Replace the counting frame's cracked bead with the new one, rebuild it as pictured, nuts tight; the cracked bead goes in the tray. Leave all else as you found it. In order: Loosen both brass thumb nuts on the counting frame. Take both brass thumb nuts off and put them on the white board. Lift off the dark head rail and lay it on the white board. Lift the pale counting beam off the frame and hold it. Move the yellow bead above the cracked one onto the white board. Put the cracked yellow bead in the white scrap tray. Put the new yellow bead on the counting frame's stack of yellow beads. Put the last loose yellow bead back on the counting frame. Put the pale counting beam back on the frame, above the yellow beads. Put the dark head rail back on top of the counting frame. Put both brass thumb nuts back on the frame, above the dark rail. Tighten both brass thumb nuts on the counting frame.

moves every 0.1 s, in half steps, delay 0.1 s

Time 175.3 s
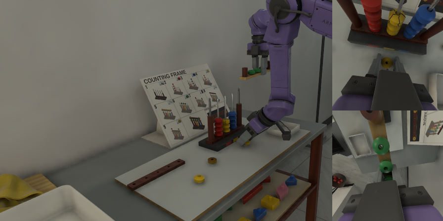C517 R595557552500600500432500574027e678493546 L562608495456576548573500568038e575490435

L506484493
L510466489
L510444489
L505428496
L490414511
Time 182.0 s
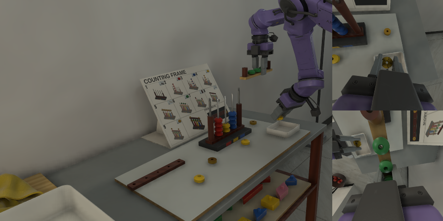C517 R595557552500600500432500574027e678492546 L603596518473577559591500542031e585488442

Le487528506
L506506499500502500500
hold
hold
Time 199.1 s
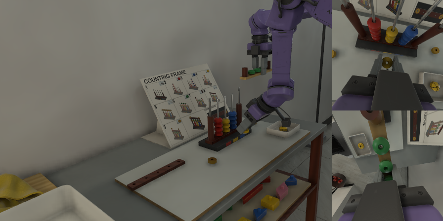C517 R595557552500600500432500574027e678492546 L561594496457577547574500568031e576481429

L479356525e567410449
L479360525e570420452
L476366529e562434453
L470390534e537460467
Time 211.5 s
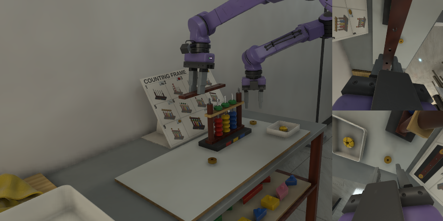C517 R586594544500600500402500522046e665512547 L521555484486598488567500426027e586477434

L603500591e500514513
L587504576e498518514
R500502500 L561514555e493520512
L535528532e489520510
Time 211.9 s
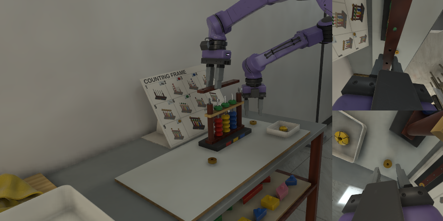C517 R586600544500600500401500513046e664516547 L538556499486598488567500426027e587479436

L516534515
L505528506502498499500
hold
hold
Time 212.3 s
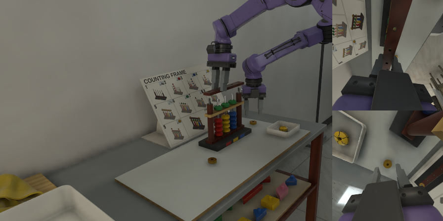C517 R586600544500600500401500513046e664516547 L542560503487598488567500426027e586482438

hold
hold
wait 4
L500504500
L500510500500502500500
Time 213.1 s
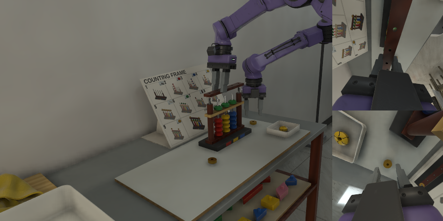C517 R586600544500600500401500513046e664516547 L542561503487598488568500427027e586482438

L502518499
L502524499
L502528499
L500528500
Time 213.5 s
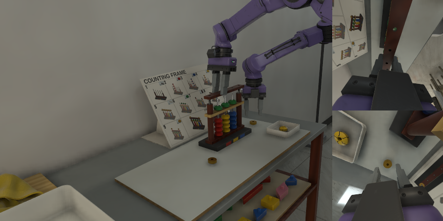C517 R586600544500600500401500513046e664516547 L542563503487598488568500426027e585483438

L500520500
hold
hold
hold
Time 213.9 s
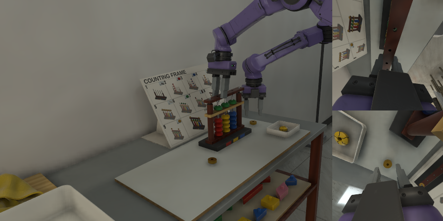C517 R586600544500600500401500513046e664516547 L542566503487599489567500426027e585484439

hold
L499502498
L497500499
L497500499496500502500
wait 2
L502502499
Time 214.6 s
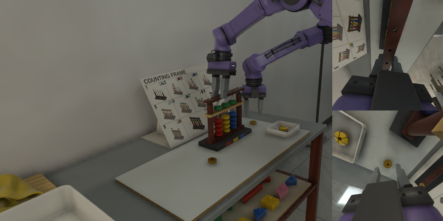C517 R586600544500600500401500513046e664516547 L542566503487598488567500426027e585484439

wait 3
L500500500
L499500503e496504500
Le496504500
hold
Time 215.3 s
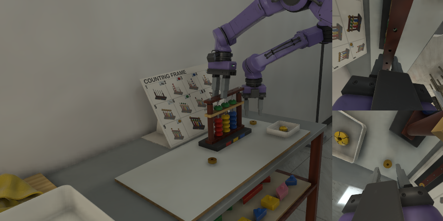C517 R586600544500600500401500513046e664516547 L542566503487598488568500426027e585484439

L501500497499500503500
L502500495e494496492
hold
L502500495
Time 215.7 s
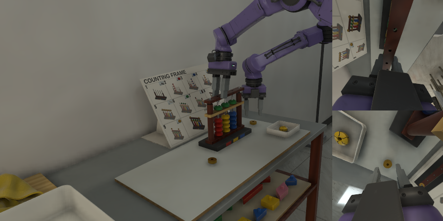C517 R586600544500600500401500513046e664516547 L542566503486598488568500427027e584484439

L498500496
L496500497
hold
hold
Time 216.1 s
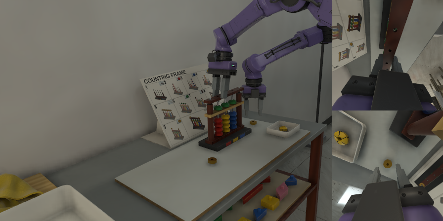C517 R586600544500600500401500513046e664516547 L542566503486598488568500426027e583484438

L502500499
L505500502
hold
hold
L502502499
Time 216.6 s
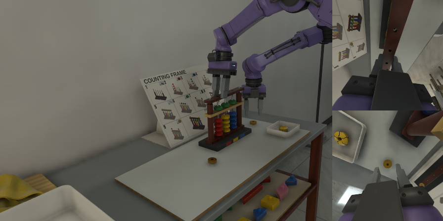C517 R586600544500600500401500513046e664516547 L542566503486598488568500427027e583484438

hold
L499504498
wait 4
L500500496
L499498494496502502500
